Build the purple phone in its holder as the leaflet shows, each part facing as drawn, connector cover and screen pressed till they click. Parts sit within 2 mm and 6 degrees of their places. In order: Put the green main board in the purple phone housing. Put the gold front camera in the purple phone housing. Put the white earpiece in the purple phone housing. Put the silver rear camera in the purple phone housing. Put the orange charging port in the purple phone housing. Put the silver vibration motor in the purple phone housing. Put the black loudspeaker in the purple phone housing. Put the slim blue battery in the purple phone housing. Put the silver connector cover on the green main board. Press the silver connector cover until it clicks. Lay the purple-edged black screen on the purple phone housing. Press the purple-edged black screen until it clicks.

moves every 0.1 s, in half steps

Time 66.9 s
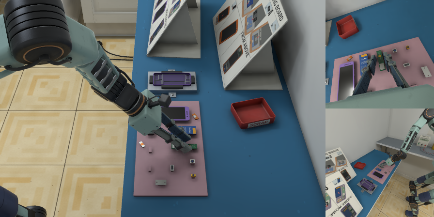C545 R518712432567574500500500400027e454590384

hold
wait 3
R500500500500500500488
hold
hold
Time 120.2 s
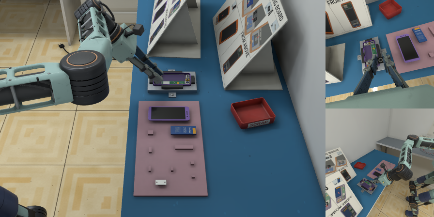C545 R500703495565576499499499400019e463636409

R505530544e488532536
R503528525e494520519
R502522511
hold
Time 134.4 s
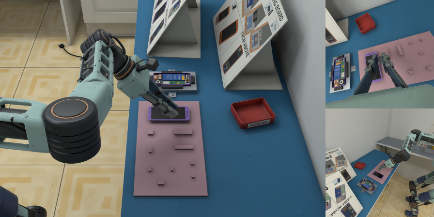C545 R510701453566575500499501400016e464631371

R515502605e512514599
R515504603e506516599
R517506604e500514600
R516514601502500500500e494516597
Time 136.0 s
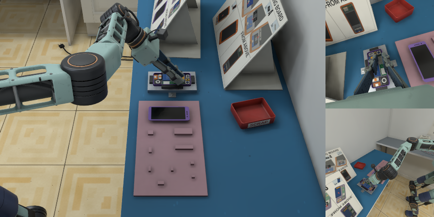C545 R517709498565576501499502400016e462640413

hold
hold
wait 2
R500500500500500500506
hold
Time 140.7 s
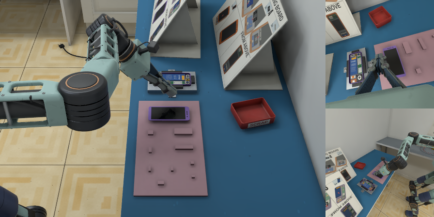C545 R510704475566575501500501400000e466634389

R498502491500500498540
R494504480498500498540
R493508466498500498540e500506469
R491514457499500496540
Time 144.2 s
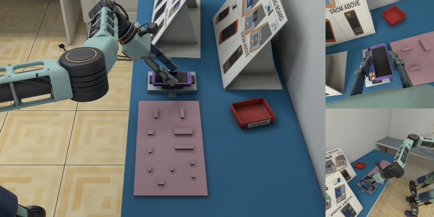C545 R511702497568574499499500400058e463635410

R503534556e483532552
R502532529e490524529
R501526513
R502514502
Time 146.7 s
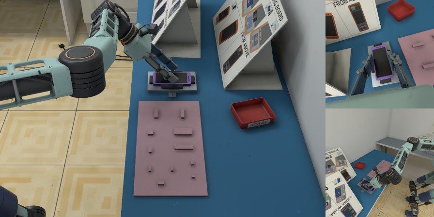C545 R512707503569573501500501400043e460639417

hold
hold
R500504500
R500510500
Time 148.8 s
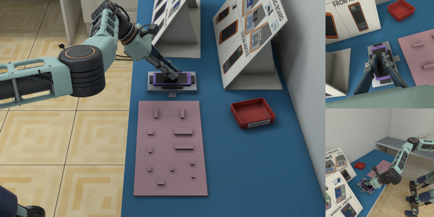C545 R512707503568573500500501400016e460639417

R500488500500500500540
R498474500500500500540e502494498
R490454500500500500540e503486496
R482442500500500500540
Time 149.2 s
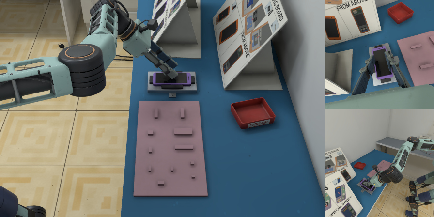C545 R511702503568573500500501400043e461637417

R476436499500502500540
R471440500500502500540e500470500
R473448501500500500540
R478460499500500500540
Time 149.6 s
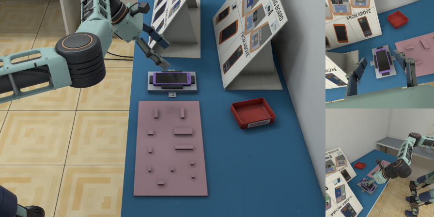C545 R505689503569573501499501400100e461629416

R482476500498500500538
R485486501
R492494500
hold
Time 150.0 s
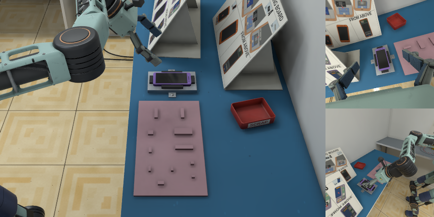C545 R502685503569573500500501400138e461627416

hold
hold
hold
hold
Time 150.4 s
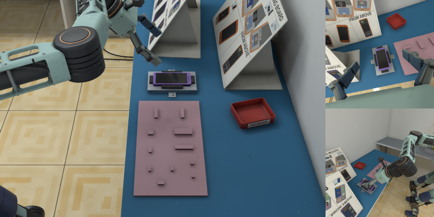C545 R502685503569573500499501400138e461627416

hold
hold
hold
hold
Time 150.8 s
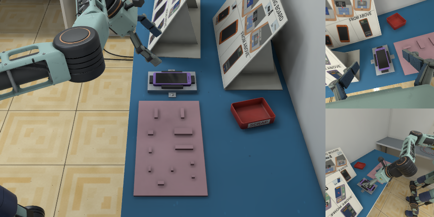C545 R502685503569573500499501400138e461627416

done
